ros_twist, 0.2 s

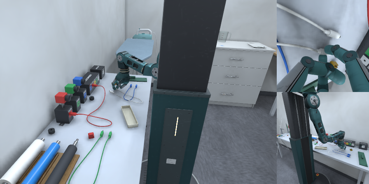R 291 364 25, 29 43 -86, 47 71 52, 20, tips 0 30 106, 11 6 155, -11 6 155. Base. Camera -884 119 596, 89 7 -45, 10 -99 4

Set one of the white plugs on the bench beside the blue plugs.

twist: {linear: {x: 0.100, y: -0.059, z: 0.106}, angular: {x: 0.26, y: -0.10, z: -0.77}}
gripper: {position: 0.005}
thumb: {thumb_x: 0.000, thumb_y: 0.000, thumb_z: 0.000}
index: {index_x: 0.000, index_y: 0.000, index_z: 0.000}
middle: {middle_x: 0.000, middle_y: 0.000, middle_z: 0.000}
cmd_vel: {linear: {x: 0.000, y: 0.000}, angular: {z: 0.00}}
